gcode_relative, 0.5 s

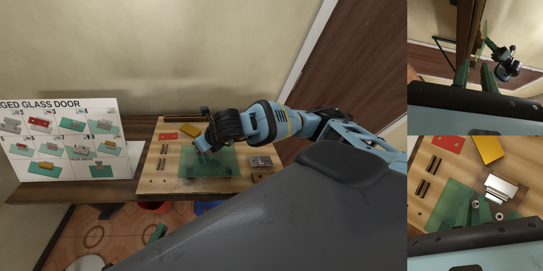R 452 -174 947, 49 13 -86, 25 -97 -1, 15. L 268 45 886, 64 -77 0, 0 1 100, 24. Base. Head -27 48. Camera 157 -36 1364, 60 -30 -74, -45 -89 0

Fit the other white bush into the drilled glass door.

T1 G91 G1 X-0.1 Y0.0 Z-2.9 A-0.1 B-0.1 C-0.2 S10.5
